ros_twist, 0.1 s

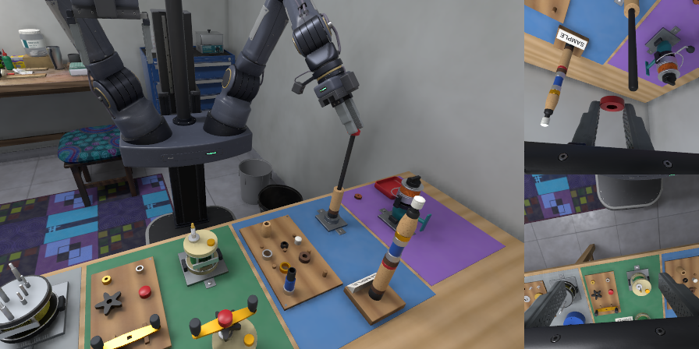R 364 -150 441, 0 0 -100, 0 100 0, 110. L 561 332 322, 55 33 -76, -52 85 -1, 27. Base. Camera 1049 -100 583, -77 32 -56, 35 93 6

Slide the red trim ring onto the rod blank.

right_twist: {linear: {x: 0.000, y: 0.000, z: 0.000}, angular: {x: 0.00, y: 0.00, z: 0.00}}
right_gripper: {position: 0.110}
left_twist: {linear: {x: -0.050, y: 0.037, z: 0.000}, angular: {x: -0.01, y: 0.00, z: 0.17}}
left_gripper: {position: 0.000}
cmd_vel: {linear: {x: 0.000, y: 0.000}, angular: {z: 0.00}}
